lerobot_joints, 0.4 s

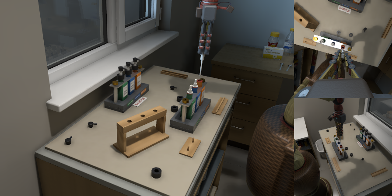R joints -20 -10 19 105 0 65 -22, 442 150 301, 0 -1 -100, 67 -74 1, 11. Torso joints 167. Base. Camera -242 1075 655, 66 -59 -47, -66 -75 3
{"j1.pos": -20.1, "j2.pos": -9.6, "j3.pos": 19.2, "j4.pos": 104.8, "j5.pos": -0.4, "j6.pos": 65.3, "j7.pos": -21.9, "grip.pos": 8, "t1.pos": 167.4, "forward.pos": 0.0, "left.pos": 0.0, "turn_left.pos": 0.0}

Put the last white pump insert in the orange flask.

{"j1.pos": -20.1, "j2.pos": -8.9, "j3.pos": 22.2, "j4.pos": 107.5, "j5.pos": -0.4, "j6.pos": 59.0, "j7.pos": -21.9, "grip.pos": 5, "t1.pos": 167.4, "forward.pos": 0.0, "left.pos": 0.0, "turn_left.pos": 0.0}
